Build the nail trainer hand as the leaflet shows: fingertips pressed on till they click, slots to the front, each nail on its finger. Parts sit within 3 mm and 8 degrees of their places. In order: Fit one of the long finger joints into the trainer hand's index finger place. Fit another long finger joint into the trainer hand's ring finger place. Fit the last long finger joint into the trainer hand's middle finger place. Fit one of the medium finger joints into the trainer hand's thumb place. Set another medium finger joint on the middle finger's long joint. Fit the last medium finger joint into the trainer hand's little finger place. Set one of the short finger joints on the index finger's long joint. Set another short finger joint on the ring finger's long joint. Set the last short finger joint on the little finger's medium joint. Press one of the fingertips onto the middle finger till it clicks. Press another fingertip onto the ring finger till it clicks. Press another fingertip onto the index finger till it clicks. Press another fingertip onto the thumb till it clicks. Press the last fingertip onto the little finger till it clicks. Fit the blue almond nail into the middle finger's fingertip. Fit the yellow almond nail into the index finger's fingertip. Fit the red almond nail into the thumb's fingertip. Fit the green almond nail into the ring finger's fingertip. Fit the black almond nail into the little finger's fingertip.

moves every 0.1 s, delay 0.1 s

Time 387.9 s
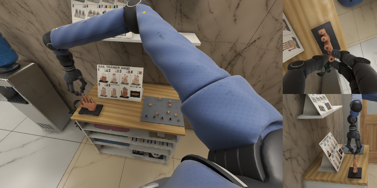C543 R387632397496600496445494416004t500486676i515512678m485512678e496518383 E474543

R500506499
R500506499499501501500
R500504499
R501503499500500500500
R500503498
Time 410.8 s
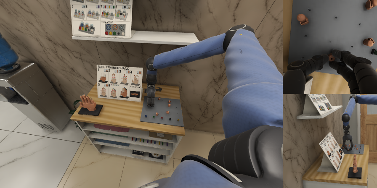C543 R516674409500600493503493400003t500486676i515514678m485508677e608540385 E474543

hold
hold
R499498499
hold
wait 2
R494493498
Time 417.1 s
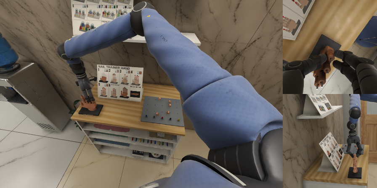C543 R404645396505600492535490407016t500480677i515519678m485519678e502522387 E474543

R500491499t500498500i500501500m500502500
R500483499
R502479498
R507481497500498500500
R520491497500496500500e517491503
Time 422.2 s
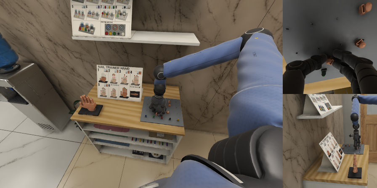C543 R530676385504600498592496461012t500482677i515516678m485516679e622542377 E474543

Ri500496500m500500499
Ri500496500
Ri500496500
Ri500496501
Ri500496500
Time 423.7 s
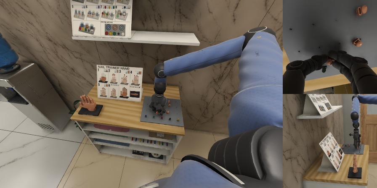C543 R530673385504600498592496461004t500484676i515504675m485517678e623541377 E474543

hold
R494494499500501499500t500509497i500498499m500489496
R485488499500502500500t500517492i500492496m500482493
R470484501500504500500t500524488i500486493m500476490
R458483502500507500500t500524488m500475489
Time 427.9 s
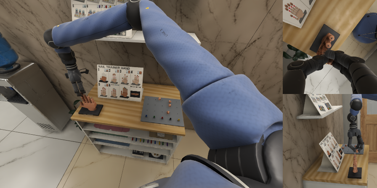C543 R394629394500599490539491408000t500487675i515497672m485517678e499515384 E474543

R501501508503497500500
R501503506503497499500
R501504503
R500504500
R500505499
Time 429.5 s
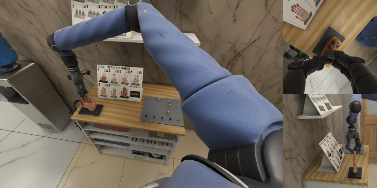C543 R394634398500600493542494410000t500488674i515497673m485518678e497517384 E474543

R500496497
R500496497t500523488m500473489
hold
hold
Rt500512495i500496498m500486495
R500498498t500501500i500500501m500501500
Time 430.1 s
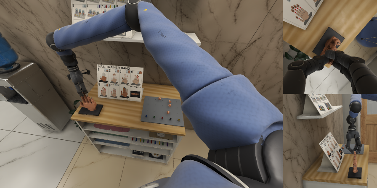C543 R394633397501600494542494410000t500487675i515497673m485518679e498516383 E474543

Rt500499500i500502500m500502500
Rt500498499i500503499m500503499
Rt500497499i500504499m500503499
Rt500495499i500512502m500504499
Rt500494501i500515504m500501500
Rt500496502i500514505m500498500
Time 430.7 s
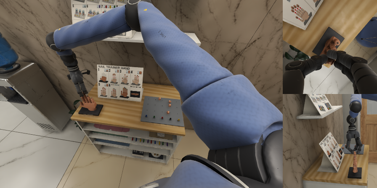C543 R394633397501600494542494410011t500481675i515506674m485523678e497516383 E474543

Rt500499501i500510503
Ri500506502
R499500499
Rm500499500
Ri500501500
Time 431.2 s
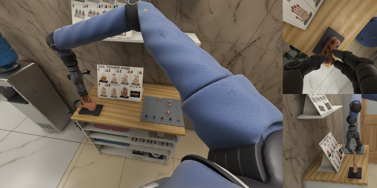C543 R394633397501600493542494410018t500479676i515518678m485521678e497516383 E474543

hold
hold
R501491498t500497500i500503500m500502499e500494498
R503486498500501500500
R515489499500505500500
R529498500500509500500
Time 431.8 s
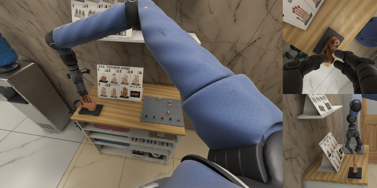C543 R395630397501600494542494409022t500477676i515521678m485522678e498514383 E474543

R543506501500512500500
R551510500500514499500
R555512500500516499500
R555511500500516499500e552509513
R554512500500516499500e551508510
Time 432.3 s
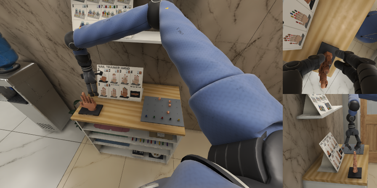C543 R421635398499600494517494402024t500476676i515522678m485522678e528517392 E474543

R554511500500515499500
R555512500500515499500
R555512500500516499500
R555512500500516499500e551510501
R554511501500516499500
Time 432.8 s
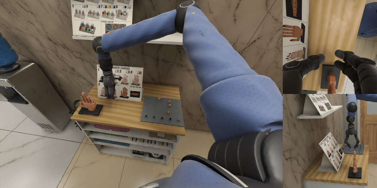C543 R447641399499600495491495401024t500476676i515522678m485522678e551522395 E474543

R554510501500516499500
R554511500500515499500
R555511501500515499500e554511492
R555511501500516499500e551512490
R554511500500516499500e551512488
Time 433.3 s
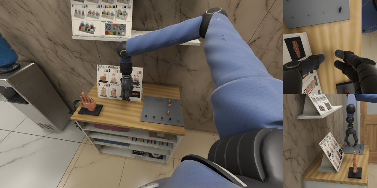C543 R480648401498600496459496409024t500476676i515522678m485522678e586528391 E474543

R554512500500516499500e553512485
R555511501500516500500e552514482
R555511500500516500500e553514479
R555511500500516499500
R554511500500515499500
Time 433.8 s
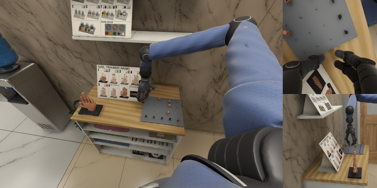C543 R506655402497600497436495423024t500476676i515522678m485522678e608533384 E474543

R553510501501515499500
R554511501500516499500e546513472
R555512501500516500500e545511469
R555511500500516500500
R554511500500515499500
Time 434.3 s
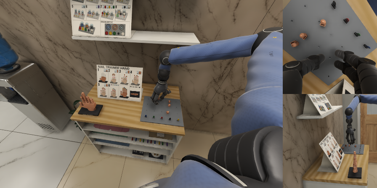C543 R538663403496600498415495448024t500476676i515522678m485522678e639542365 E474543

R550511500500514499500
R536511500501511500500
R521510500501507500500
R509505500
hold
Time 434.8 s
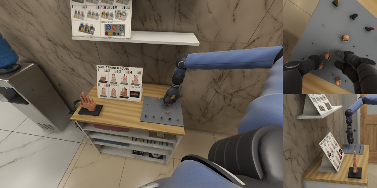C543 R558669404495600499406495466024t500476676i515522678m485522678e650547355 E474543

hold
hold
hold
hold
hold
R499498500
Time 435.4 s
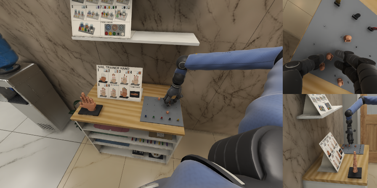C543 R558669404496600499406496465024t500476676i515522678m485522678e650547355 E474543

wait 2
R500498499
hold
R500501499
R499506498
R499511498
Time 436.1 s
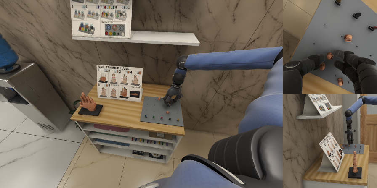C543 R558670405496600499406496465024t500476676i515522678m485522678e650548355 E474543

R500513498
R500512498
R500509499e498500502
R499505499
R499500499
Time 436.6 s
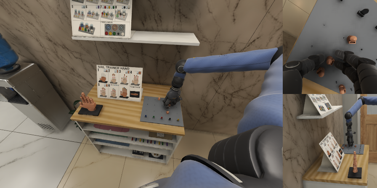C543 R558676405496600499406496465024t500476676i515522678m485522678e648548357 E474543

hold
hold
Rt500504500i500496500m500496500
hold
Rt500504500i500496500m500496500
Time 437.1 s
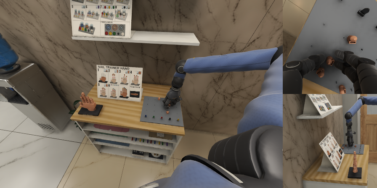C543 R558676405496600499406496465018t500479676i515519678m485520678e648548357 E474543

Rt500504500i500496500m500496500
Rt500504500i500496500m500496500
Rt500504500i500496500m500496500
Rt500499500i500495500m500501500
hold
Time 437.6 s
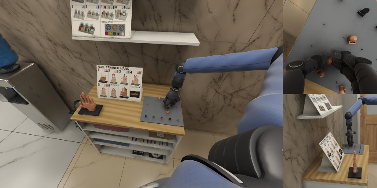C543 R558676405496600499406496465011t500482677i515514678m485517678e649548357 E474543

Ri500495500
Ri500495500
Ri500495500
Rt500503499i500499499m500497499
Rt500503500i500498500m500497500
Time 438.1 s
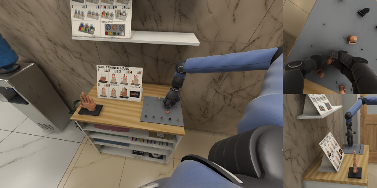C543 R558676405496600499406496465009t500481676i515507678m485518678e648548357 E474543

Rt500504500m500495500
Rt500501500i500499500m500499500
Rt500504498i500497498m500496498
Rt500507496i500495497m500494497
Rt500507497
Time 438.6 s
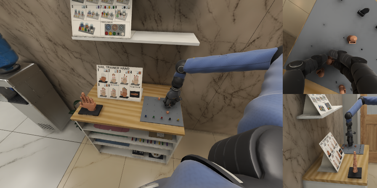C543 R558676405496600499406496465006t500483676i515505677m485517678e649548357 E474543

R500497499t500507498i500496499m500493498
R499494499t500506498m500492497
R499491499
R499490498m500491497
R500492498
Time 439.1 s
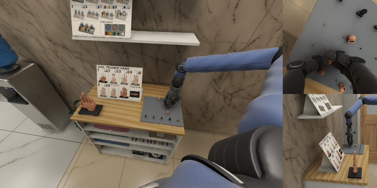C543 R558674405496600499406496465002t500485676i515501675m485518678e649548356 E474543

hold
R499498499
hold
hold
R493493498500498500500t500512495i500494498m500486495
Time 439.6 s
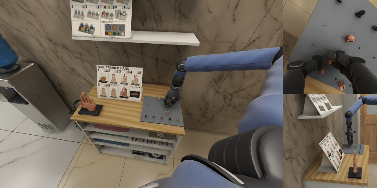C543 R558673405496600499406496465002t500485676i515501675m485518678e649548356 E474543

R485488498500496500500t500521489i500487493m500479491
R469486498500492500500t500524487i500486492m500476490
R455485497500488500500t500524488e469488528
R447484497499485499500t500523489
R446484497499485500500m500475489
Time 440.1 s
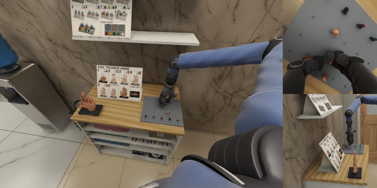C543 R543668404496600498412496452000t500487675i515496673m485518678e641545363 E474543

R446485497499485500500t500522489
R446484497500485501500e459488527
R446484496500484501500e455486526
R446484496499484501500e455488524
R445484497499485501500e452491523
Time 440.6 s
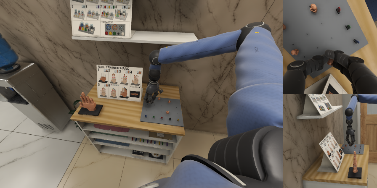C543 R515660402497600496430495429000t500487675i515496673m485518678e618537379 E474543

R446484497500485501500e453490520
R446484497500485501500e452490518
R446484497500485501500e452491516
R446484496499485501500e451491514
R446484497499485501500e450491512
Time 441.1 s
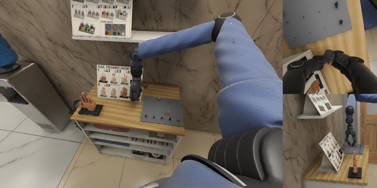C543 R486652401498600494452494412000t500487675i515496673m485518678e591530390 E474543

R446484496500485501500e450492510
R446484496500485501500e450492508
R446484497500485501500e450490505
R446484497499484502500e450491503
R446483497499484502500
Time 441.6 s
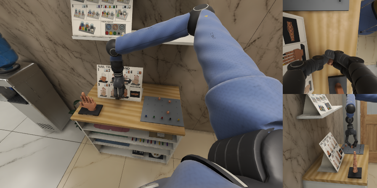C543 R457643400499600492479492403000t500487675i515496673m485518678e563524395 E474543

R446483497500485501500
R446485497500485501500i500489494m500474488
R446485496500485502500e448492495
R447484497500485502500e447490492
R447484497500485502500
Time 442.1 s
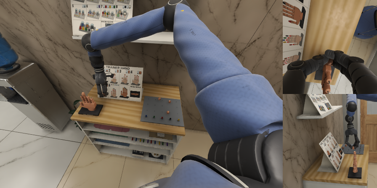C543 R428636398499599490508490401000t500487675i515496674m485518678e536519394 E474543

R447485496500485502500
R448485497500486502500
R457488497500488501500
R468493498500491501500
R483502498500495501500
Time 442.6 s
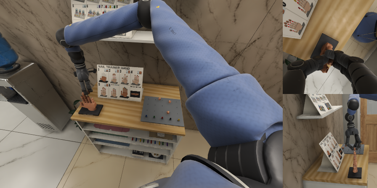C543 R403629397500599488533489406000t500487675i515496674m485518678e509515387 E474543

R495510498
R500509499
hold
hold
hold
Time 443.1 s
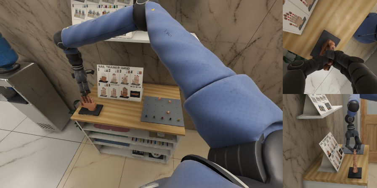C543 R400632397499599488536489407000t500487675i515496674m485518678e504517386 E474543

hold
hold
R501499498t500521490m500473488
hold
hold
hold
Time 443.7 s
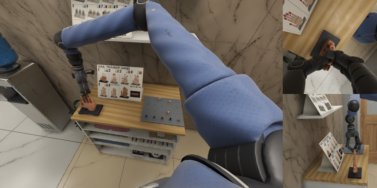C543 R400632397499599488536489407000t500486675i515496673m485517678e505517386 E474543

R499500498502499499500
R499501498504498499500
R499501497504497499500
R500502497504497500500e494496497
R500504498
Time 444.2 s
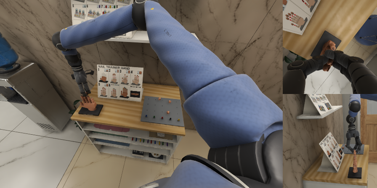C543 R400633397501600493539493408000t500486675i515496673m485517678e503515385 E474543

R500504498
R500506499
R500506499
R500508498
R500509498
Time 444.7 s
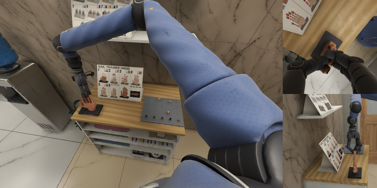C543 R400636397500600494539495408000t500487675i515496673m485517678e503516386 E474543

R500510499500500499500
R500511498
R500511498t500524487i500489494m500477491
hold
R500507498
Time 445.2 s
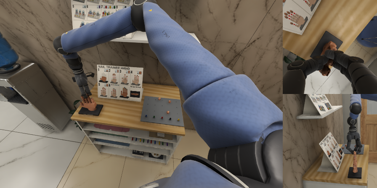C543 R400637397500600494539495408000t500487674i515496674m485518678e502517386 E474543

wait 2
R500505498t500512495i500494497m500487496
R500503498t500499500i500499500m500499500
R500501498t500498500i500501500m500501500
R500499498t500498500i500503500m500502500
Rt500497500i500504500m500503500
Rt500498500i500504500m500503500
Rt500500499i500503500
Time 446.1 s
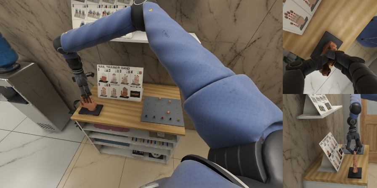C543 R400637397501600494539494408004t500484675i515499674m485521678e503517386 E474543

Rt500499501i500511502m500500499
Rt500498501i500516503m500497500
hold
R500498498t500495501i500511502m500500501
R500491498t500495501i500507501m500501500
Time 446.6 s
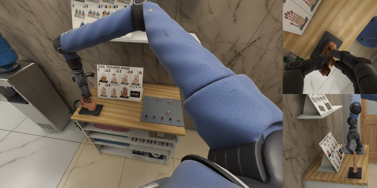C543 R400637397501600494539494408013t500482675i515514676m485521678e503517386 E474543

R502485499500501500500i500505501
R511487498501504500500i500503501
R523495498501508500500
R538504498501514501500
R548510498502518501500
